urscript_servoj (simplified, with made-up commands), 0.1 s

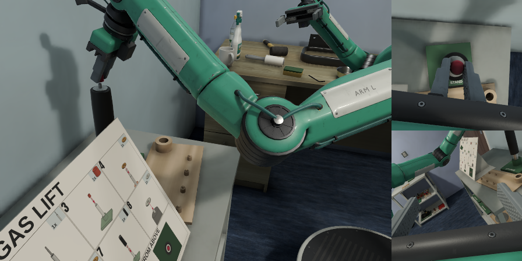R joints 41 28 -24 109 -63 70 -26, 518 -52 348, -17 98 -7, 94 14 -31, 110. L joints 60 56 -26 78 -128 94 19, 701 603 283, 46 14 -88, 30 -95 0, 18. Torso joints 607. Camera 99 1016 549, 53 -69 -50, -78 -62 4
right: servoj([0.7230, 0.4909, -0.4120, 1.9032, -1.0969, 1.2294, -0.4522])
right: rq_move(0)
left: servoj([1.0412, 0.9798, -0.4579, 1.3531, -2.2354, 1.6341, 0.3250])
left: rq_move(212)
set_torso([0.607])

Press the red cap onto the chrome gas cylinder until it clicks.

left: servoj([1.0257, 0.9825, -0.4564, 1.3581, -2.2339, 1.6228, 0.3286])
left: rq_move(255)
